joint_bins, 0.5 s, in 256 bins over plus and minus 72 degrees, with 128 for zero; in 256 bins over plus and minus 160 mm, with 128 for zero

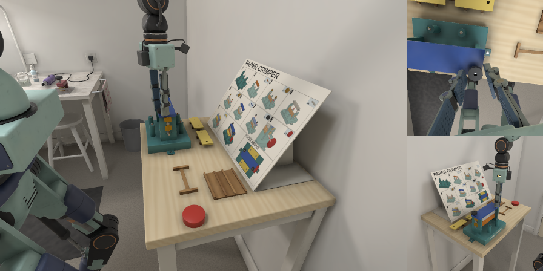R joints -43 19 -23 127 12 37 169, 374 139 154, 0 0 -100, 38 -93 0, 36. Torso joints 390. Base. Camera 329 -490 399, 25 84 -49, 96 -27 2

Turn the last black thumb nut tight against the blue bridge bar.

141 127 143 128 120 127 68 67 128 128 128 128
